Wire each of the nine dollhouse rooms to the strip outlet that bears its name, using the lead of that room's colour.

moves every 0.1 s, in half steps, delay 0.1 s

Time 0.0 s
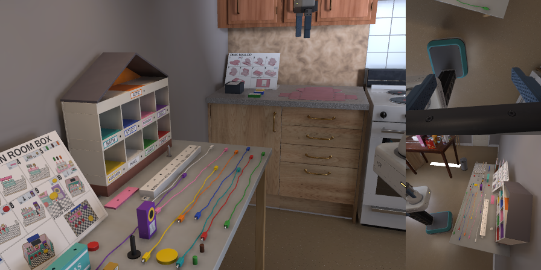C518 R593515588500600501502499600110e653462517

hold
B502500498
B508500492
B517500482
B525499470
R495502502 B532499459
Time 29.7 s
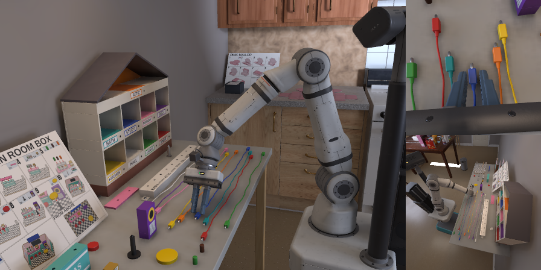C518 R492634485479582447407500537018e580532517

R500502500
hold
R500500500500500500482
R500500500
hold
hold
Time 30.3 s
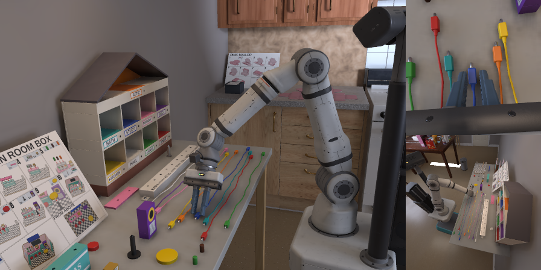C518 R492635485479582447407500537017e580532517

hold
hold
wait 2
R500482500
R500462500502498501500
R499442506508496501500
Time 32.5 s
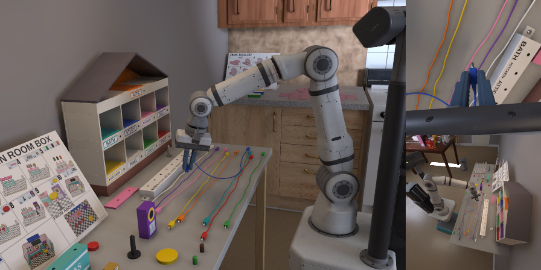C518 R483615532475595516404478481011e587531519

R487500573534482506500
R486500570534482506500
R486500570534482506500
R484502571534484506500
R482504571535484505500
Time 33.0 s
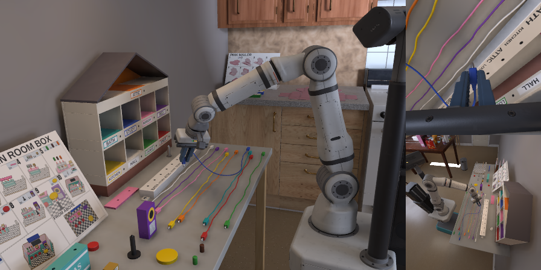C518 R480616549466586538410481462011e586531520

R478504569535482505500
R474508567532482506500
R471510566532482506500
R469510561534482506500
R468512552534484506500
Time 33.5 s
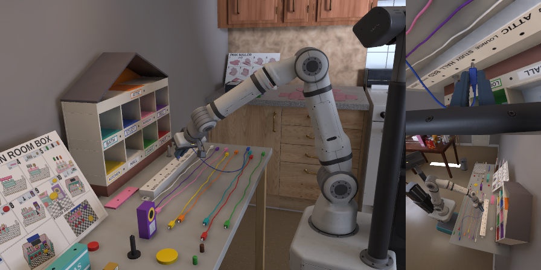C518 R472618568454568557419493442011e580532522

R473510536528486506500
R478506525520490504500
R488502512510494502500
hold
hold
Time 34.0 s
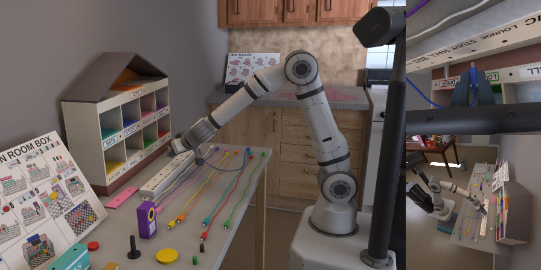C518 R468620574447558562424500436011e575534524

hold
R498508499497500497500
R496516498493500495500
R496518500495500496500
R500518500
R500520500
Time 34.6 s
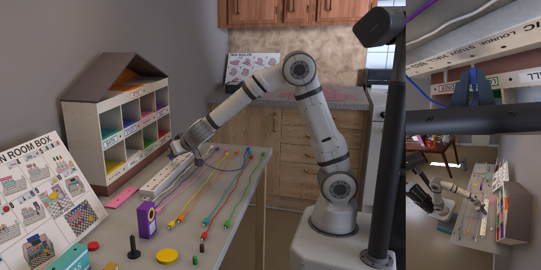C518 R467622574449561561424500436011e573535524

R500522500
R500520500
R503520499498500499500
R502524501
R502524501
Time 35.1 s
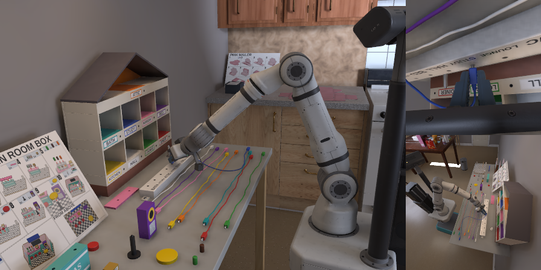C518 R467626574448560561424500435011e571536525

R502520501
hold
hold
R502506501
R502498501
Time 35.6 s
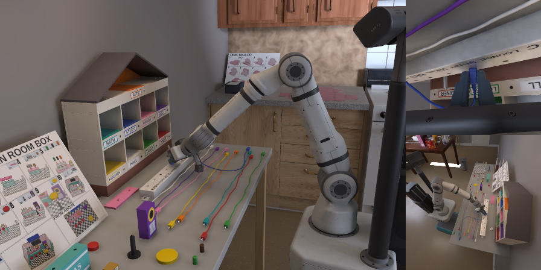C518 R467627574448559561424500435011e570536525

R502496501
hold
hold
R502498501500500500510
R502498501500500500508
hold
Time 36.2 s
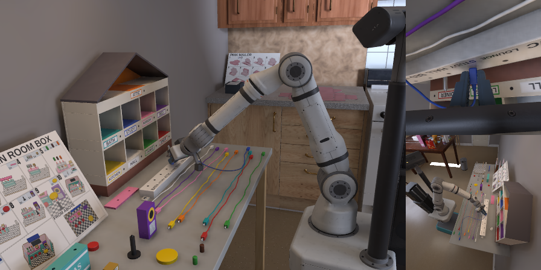C518 R467627574449561560424500435011e571536525

hold
R501502498
hold
hold
hold
R514484484
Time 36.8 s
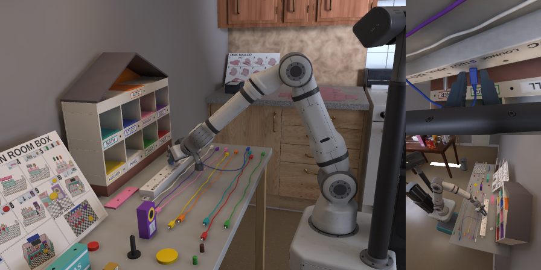C518 R467627574449561560424500435019e571536525

R527468464
R540456439492506499500
R545456424479512497500
R545458413468518494500
R543462408461522494500
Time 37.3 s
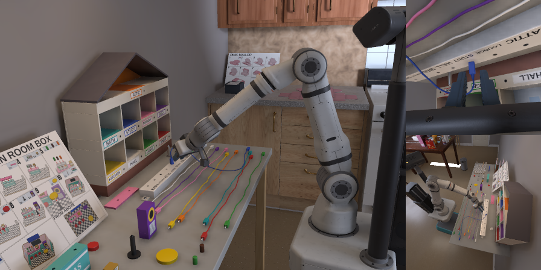C518 R474619563452566558421496439019e582532521

R540470404457524494500
R539472401455524493500
R541472402455526493500
R539474401456526491500
R539478401455524493500
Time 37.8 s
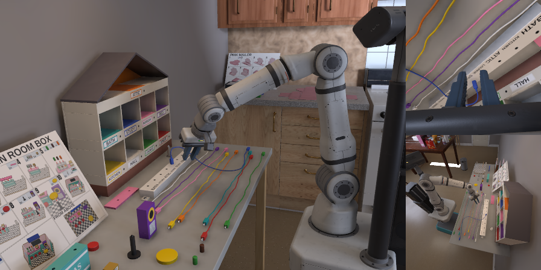C518 R486611538466586538410482461019e593529518

R540482400455524493500
R542488400455524493500
R543496399456524491500
R542506400455526493500
R542510400457526494500
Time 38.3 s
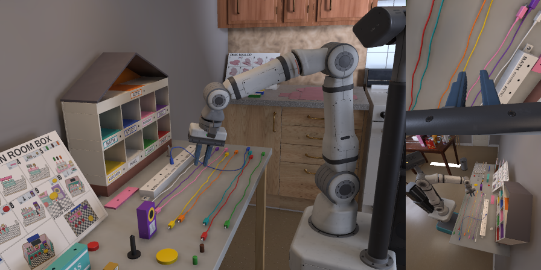C518 R498607509477597505403478492019e601528517

R540512400457524494500
R542514400455524493500
R541520402455524493500
R540526404455524493500
R535542417455524493500
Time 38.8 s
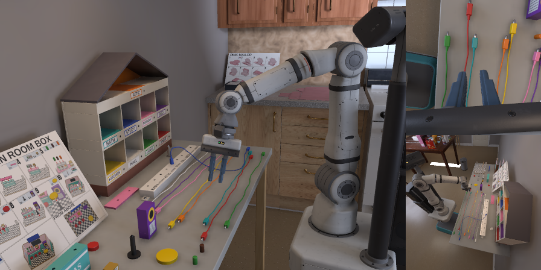C518 R507610486480595475403484518019e607528518

R527554435458524492500
R514554463466522494500
R506544485474516495500
R501526498486508498500
hold
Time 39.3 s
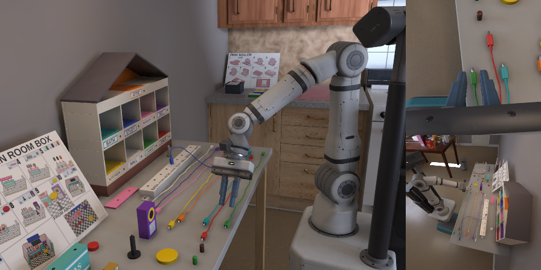C518 R513622472478583449408499539019e606528517

hold
hold
R500520500499492502500
R500540500497486501500
R500548500
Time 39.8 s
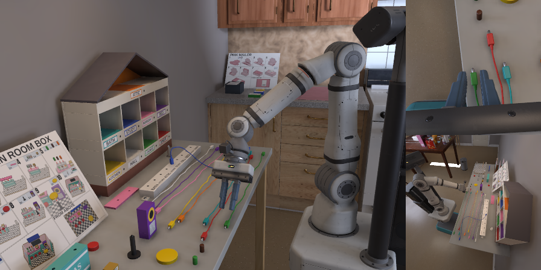C518 R513625472478582447408500538019e604528517

R500542500500496500500
R502530501
R500520500
R500512500
hold
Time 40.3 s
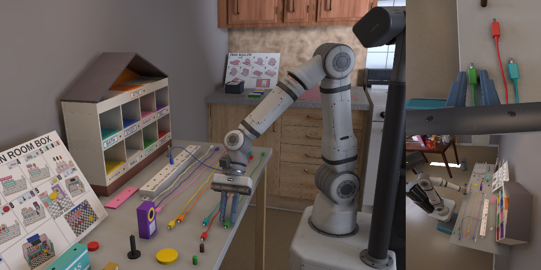C518 R513635472481582446406500534019e596529516

hold
R500500500500500500481
hold
hold
hold
hold
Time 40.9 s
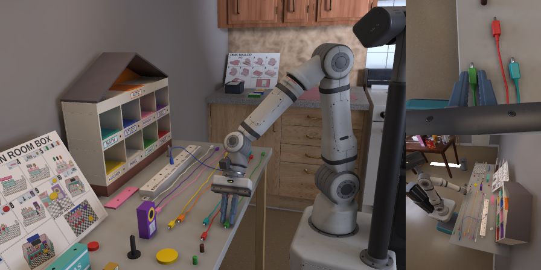C518 R513635472481582446406500534012e596529516

hold
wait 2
R500474500
R498448504502500501500
R493424516510494502500
R483418534520488504500
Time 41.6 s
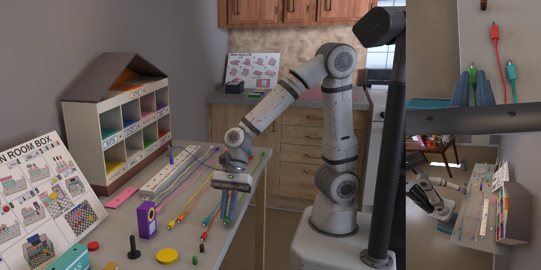C518 R513628473480582447406499533011e602528517

R470432557532482506500
R462454575541480507500
R456478585544478509500
R454492589544478509500
R455500592544478509500
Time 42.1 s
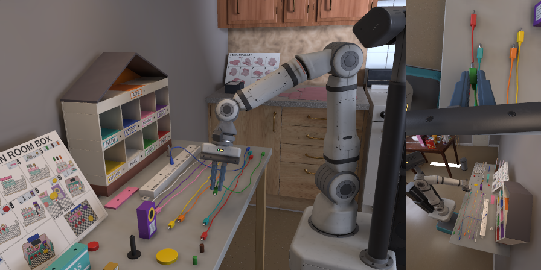C518 R505615488482593469402487517011e603528517

R454502593544476509500
R454502593544476509500
R452502593544476509500
R455504592544478509500
R455504592546478510500
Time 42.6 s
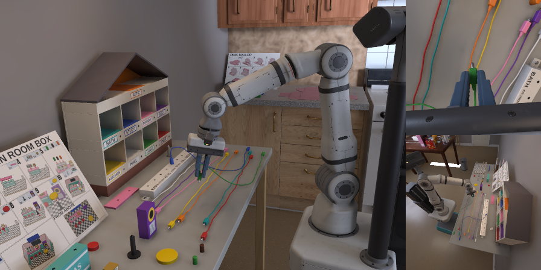C518 R492615514477597506403478487011e593529517

R455502592546476510500
R453502591544476509500
R453504591544476509500
R453504591544476509500
R451508590544476509500
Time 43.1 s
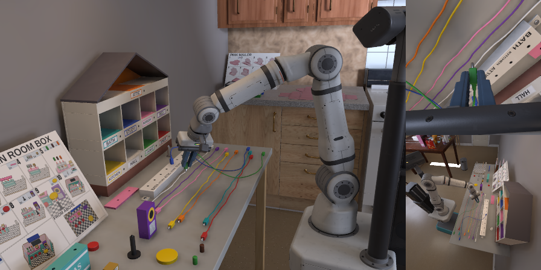C518 R480615539465586537411481459011e587530518

R448512587544476509500
R447516579544476509500
R449518569544476509500
R459518552536480507500
R470516533526486505500
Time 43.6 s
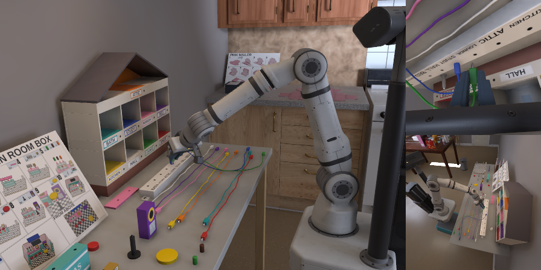C518 R468617558451566557421494439011e578533520

R485510515514492502500
R494504504
hold
hold
R497510497495500496500
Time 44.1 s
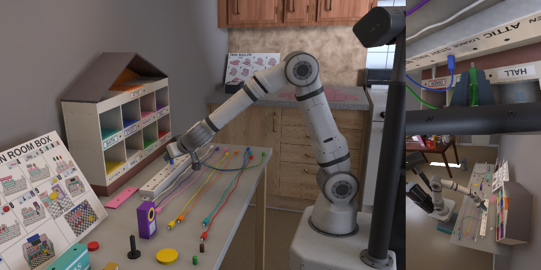C518 R464619563446557561425500434011e573534521

R493520495492500494500
R493522497493500495500
R498520499
R501518498498500499500
R501520498
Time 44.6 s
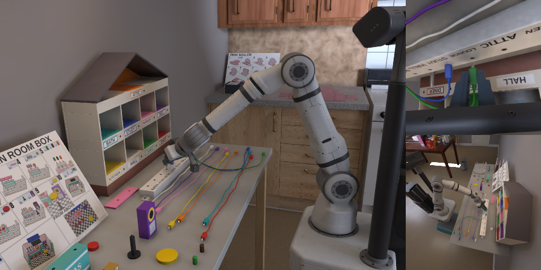C518 R463623562448561559425500434011e571535521

R500522500
R502522501
R503524499
R503520499
hold
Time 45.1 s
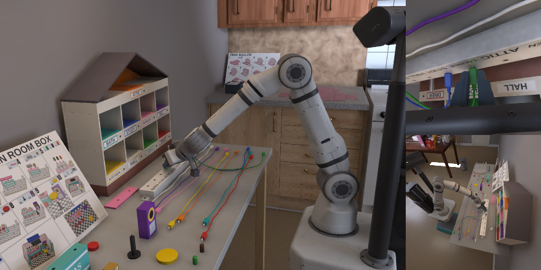C518 R463627562447560559425499434011e569536521

hold
R503508499
R503500499
R503498499
hold
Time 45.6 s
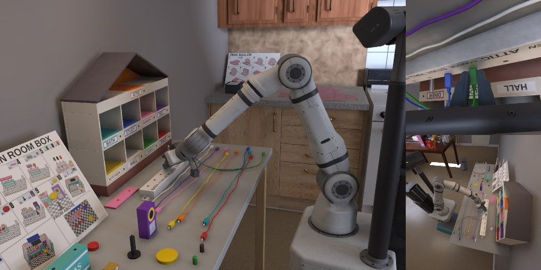C518 R463627562447561559425500434011e569536521

hold
R503500499500500500510
R502500501500500500508
R502500501498500499500
R500500500
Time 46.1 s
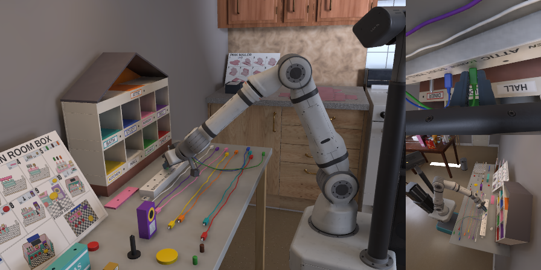C518 R463627562447561559425500434020e569536521

hold
hold
hold
hold
hold
R512488488
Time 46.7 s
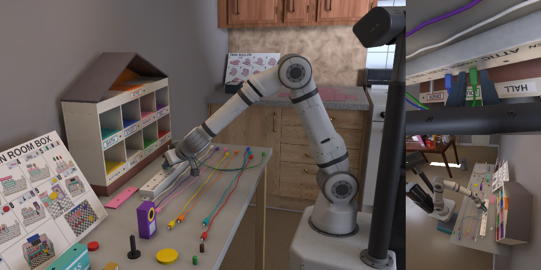C518 R463627562447562558425499434019e569536521

R521474472
R528460456491506500500
R529458445479514497500
R525460434468520494500
R521462428461522494500
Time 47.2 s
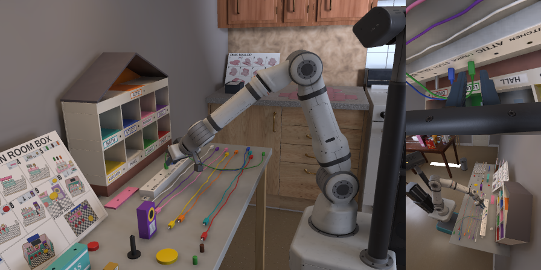C518 R468620554450566556422495437019e577533519

R516466424458524492500
R514468423458524492500
R511472422456524491500
R511474422455524493500
R512478420457526494500
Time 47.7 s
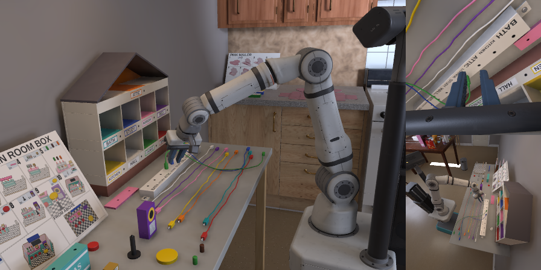C518 R473610532466588534410480462019e582532516

R512484418458526492500
R512490418458526492500
R512496420458524492500
R512502420458524492500
R512508418456526491500
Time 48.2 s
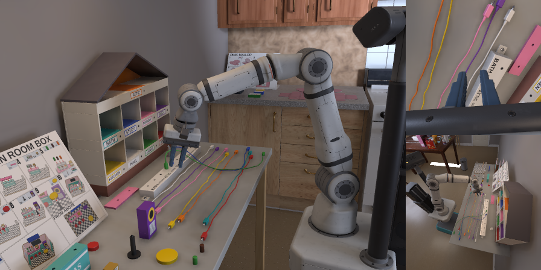C518 R476607513476597508403476489019e581532516

R512514420455526493500
R512518420457524494500
R512526424457524494500
R510534428458526492500
R510544443458526492500
